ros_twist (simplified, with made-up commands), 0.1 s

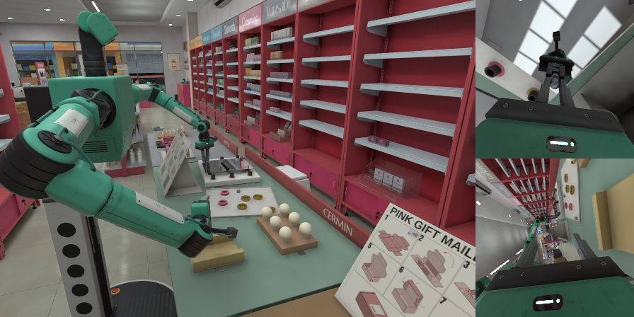R 412 -350 183, 22 96 -16, 0 -16 -99, 74. L 469 536 73, 2 1 -100, -84 -54 -2, 19. Base. Camera 371 -1176 618, 16 94 -30, 98 -18 -2

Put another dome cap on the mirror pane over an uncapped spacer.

right_twist: {linear: {x: 0.000, y: 0.000, z: 0.000}, angular: {x: 0.00, y: 0.00, z: 0.00}}
right_gripper: {position: 0.074}
left_twist: {linear: {x: 0.000, y: -0.001, z: -0.024}, angular: {x: 0.00, y: 0.00, z: 0.00}}
left_gripper: {position: 0.000}
cmd_vel: {linear: {x: 0.000, y: 0.000}, angular: {z: 0.00}}
